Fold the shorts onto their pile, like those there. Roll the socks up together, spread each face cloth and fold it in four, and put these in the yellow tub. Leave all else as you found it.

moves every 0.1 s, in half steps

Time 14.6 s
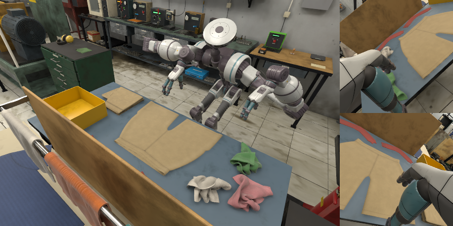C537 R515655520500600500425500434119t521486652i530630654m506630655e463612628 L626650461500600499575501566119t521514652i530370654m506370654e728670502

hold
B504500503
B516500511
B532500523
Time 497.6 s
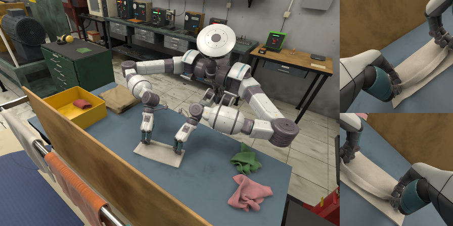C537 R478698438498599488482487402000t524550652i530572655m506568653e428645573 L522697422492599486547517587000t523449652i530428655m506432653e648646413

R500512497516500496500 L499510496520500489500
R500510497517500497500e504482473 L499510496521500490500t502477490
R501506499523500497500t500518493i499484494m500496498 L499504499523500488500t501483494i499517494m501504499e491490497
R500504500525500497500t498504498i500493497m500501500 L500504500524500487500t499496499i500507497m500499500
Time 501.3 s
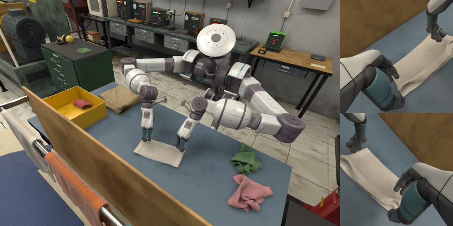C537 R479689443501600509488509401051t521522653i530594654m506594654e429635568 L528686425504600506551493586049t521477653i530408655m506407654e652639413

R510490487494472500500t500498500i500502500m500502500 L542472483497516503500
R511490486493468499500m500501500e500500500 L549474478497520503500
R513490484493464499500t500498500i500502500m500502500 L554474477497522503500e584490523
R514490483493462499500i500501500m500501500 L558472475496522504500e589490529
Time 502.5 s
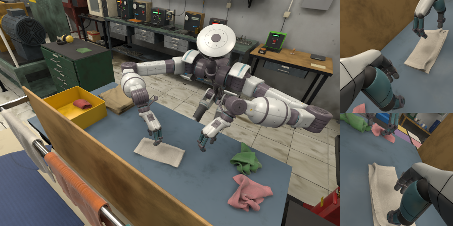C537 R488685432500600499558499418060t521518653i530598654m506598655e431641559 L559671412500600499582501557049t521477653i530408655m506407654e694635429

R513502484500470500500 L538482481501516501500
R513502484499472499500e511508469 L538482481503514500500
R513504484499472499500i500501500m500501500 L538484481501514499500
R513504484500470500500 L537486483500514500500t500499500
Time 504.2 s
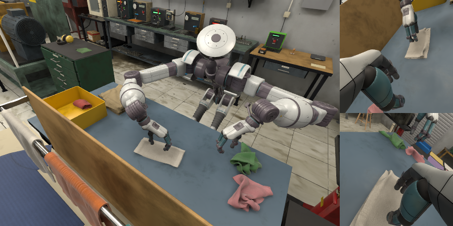C537 R495689423502600499594498467064t521516653i530600654m506600654e441647536 L580663402500600500595500532047t521475653i530409655m506409654e710634442

R500504500
R500510500
R500516500
R500520500
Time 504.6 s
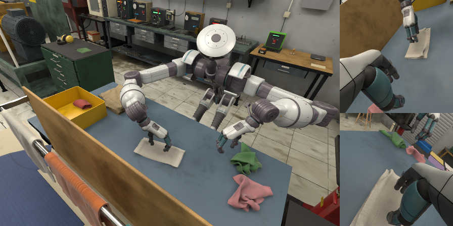C537 R495690423502600499594498467064t521516653i530600654m506600654e441648537 L580663402500600500595500532047t521475653i530409655m506409654e710634442

R500524500
R500526500
R500526500
R500526500
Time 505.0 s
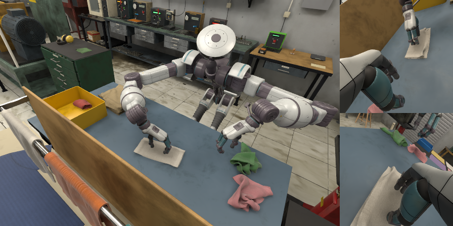C537 R495696423502600499594498467064t521516653i530600654m506600654e441651537 L580663402500600500595500532047t521475653i530409655m506409654e710634442

R500524500
R500520500e500502500
R500514500
R500508500t500502500i500498500m500498500
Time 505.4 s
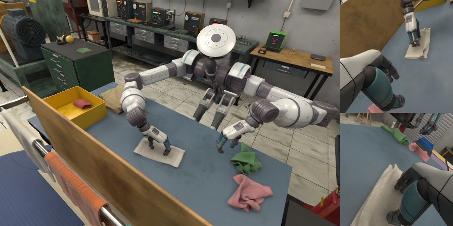C537 R495699423502600499594498467064t521516653i530600654m506600654e441652537 L580663402500600500595500532047t521475653i530409655m506409654e710634442

R500508500t501504500m500499500 L500500500
Rt501508500i500495500m500498500
Rt501515498i500491499m500495499
Rt501519498i500488499m500493499
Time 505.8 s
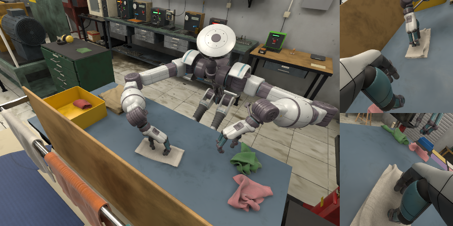C537 R495699423502600499594498467053t522523653i530595654m506598654e441652537 L580663402500600500595500532047t521475653i530409655m506409654e710634442

R500508500t501519497i500488499m500492499
Rt501510498m500494499
Rt500502500m500495500
Rt500497501i500499500
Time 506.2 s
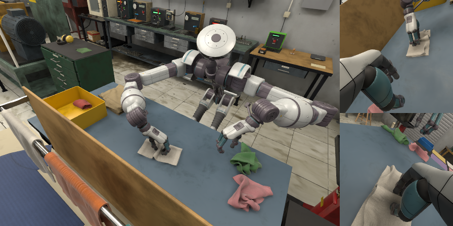C537 R496700423502600499594498467028t522538651i530584653m506588653e441653537 L580663402500600500595500532047t521475653i530409655m506409654e710634442

Rm500498501
Rt499493502i500502501m500500501
Rt499492502i500503501m500501501
Rt499491502i500504501
Rt500495501i500501500m500499500
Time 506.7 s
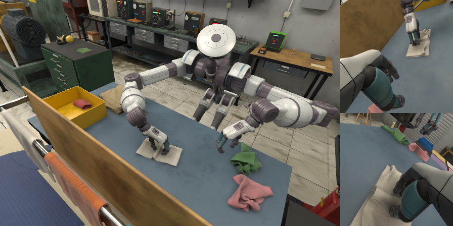C537 R496699423502600499594498467037t521531653i530587654m506588654e441653537 L580663402500600500595500532047t521475653i530409655m506409654e710634442

Rt500496501i500501501
R499506499499500499500m500498501
Rt500497501
hold
Rm500499500
Rt500497500
Rt500499500i500498499m500498499
Rt500501500
R500508500501500499500i500497500m500497500
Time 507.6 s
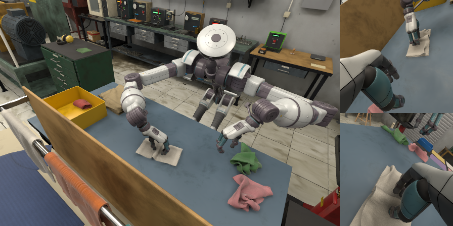C537 R496699423502600498594497467036t521529653i530586655m506586655e441653537 L580663402500600500595500532047t521475653i530409655m506409654e710634442

Ri500500501m500499500
R500508500t501509498i500495499m500497499
Rt502520495i500488497m500494498
Rt503528492i500483495m500491497
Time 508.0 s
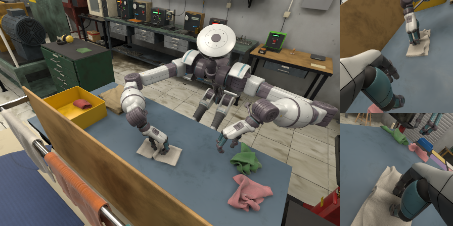C537 R496700423503600499594497467022t522538652i530580654m506582653e441653537 L580663402500600500595500532047t521475653i530409655m506409654e710634442

Rt502523493i500485496m500492498
R499504499499500499500t501515495i500489496m500493498
Rt501514495i500488496m500494499
Rt501515495i499487496
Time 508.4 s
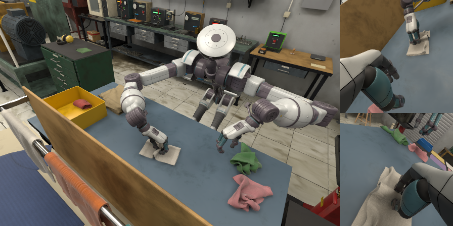C537 R495700423503600498594496467006t523549649i530575653m506575652e441654537 L580663402500600500595500532047t521475653i530409655m506409654e710634442

R500504500t501513496m501495499
Rt501516494i499486495m501494498
Ri500485495m500493498
Rt502517494m500493498
Ri500484495
Rt502518493m501493497
Rt502519493i500483494m500492497
hold
hold
Rt501520492i499483494m501492497
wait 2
R499504501i499482494
R499502501m500492497
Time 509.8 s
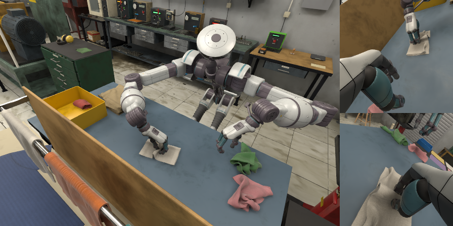C537 R496699423503600498594496467004t523549651i530574654m506572653e441653538 L580663402500600500595500532047t521475653i530409655m506409654e710634442

R500496500
R499492499t502522492m500492497
R499486499i500482493
R500482500m501492497
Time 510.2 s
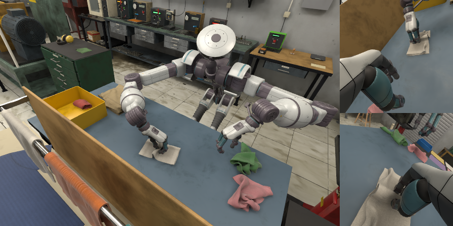C537 R495698423503600498594496466004t523549651i530573654m506572654e441653537 L580663402500600500595500532047t521475653i530409655m506409654e710634442

R501478501t502523491i499481493m501491496
R501476501
R500472500
R500470500i499480492m500491496
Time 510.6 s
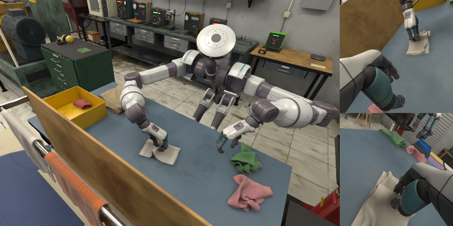C537 R495693423503600498594496467003t523549651i530573655m506571654e441651537 L580663402500600500595500532047t521475653i530409655m506409654e710634442

R500466500e499480499
R500464500e499476499
R500464500
R500470500
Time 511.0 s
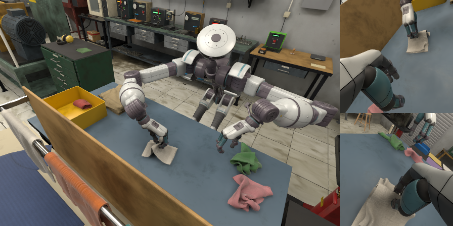C537 R495686423503600498594496466003t523548652i530573655m506571654e441647537 L580663402500600500595500532047t521475653i530409655m506409654e710634442

R500478500
R500484500
hold
hold
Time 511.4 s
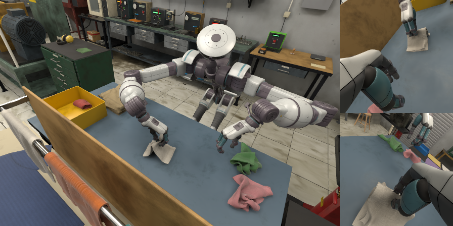C537 R495683423503600498594496467003t523548652i530573655m506571654e441645537 L580663402500600500595500532047t521475653i530409655m506409654e710634442

hold
hold
R500492500
R500484500
R500474500
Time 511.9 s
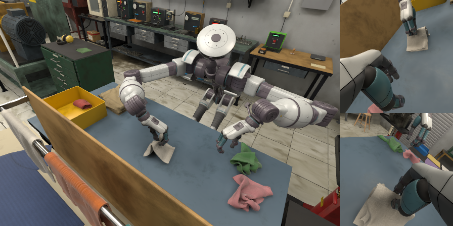C537 R495681423503600498594496467003t523548652i530573655m506571654e441645536 L580663402500600500595500532047t521475653i530409655m506409654e710634442

R500470500
R497464500e500478497
R497460500e500474497
R496458501e500478497
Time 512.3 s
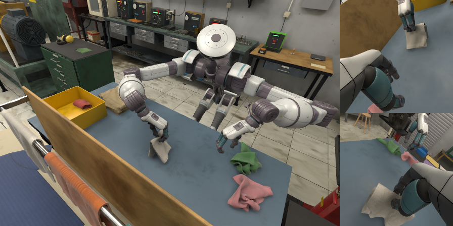C537 R495673423503600498594496467003t523548652i530573655m506571654e441641536 L580663402500600500595500532047t521475653i530409655m506409654e710634442

R496460501e500478497
R490460501500502500500
R487460504501506501500
R482460507501510501500
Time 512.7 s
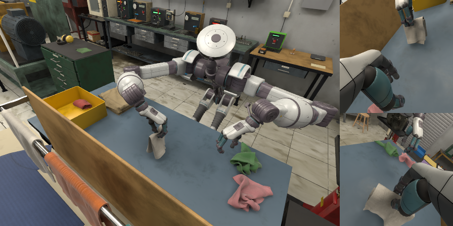C537 R493666424503600499593497464003t523548652i530573655m506571654e441637536 L580663402500600500595500532047t521475653i530409655m506409654e710635442

R477458509501514501500
R475462512501516501500
R476470510501516504500
R482478507500512503500
